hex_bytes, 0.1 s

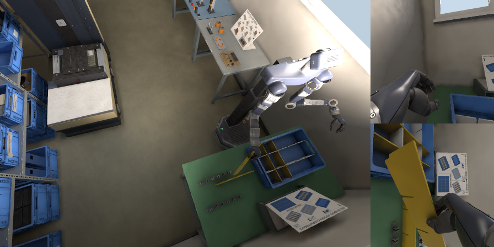R 631 1257 255, -37 80 -47, 84 7 -54, 0, tips 16 40 124, 21 56 126, 4 54 125, -13 50 122, -28 51 109. L 1391 1183 485, -19 69 -69, -68 42 60, 25, tips 15 -27 124, 21 -67 125, 4 -67 125, -12 -67 122, -28 -70 109. Base. Camera 2326, 7 92 39, 100 -8 0

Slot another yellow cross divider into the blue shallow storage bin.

88A8F17827BA7F278EFFF800800800800800800800800800800800800800800800800800800800800800BE0800800800800800800800800800800800800800800800800800800
